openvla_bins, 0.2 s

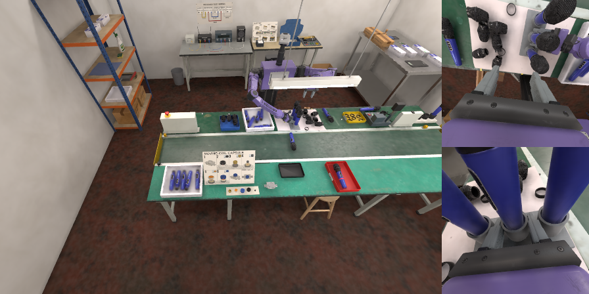R 777 -282 2074, 90 28 34, 0 77 -63, 50. L 854 -501 1914, 1 63 77, -100 -1 2, 66. Base. Camera 1481, -2 -64 -77

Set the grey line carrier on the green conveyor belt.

128 128 128 128 128 128 108 164 135 130 128 128 128 180 128 128 128
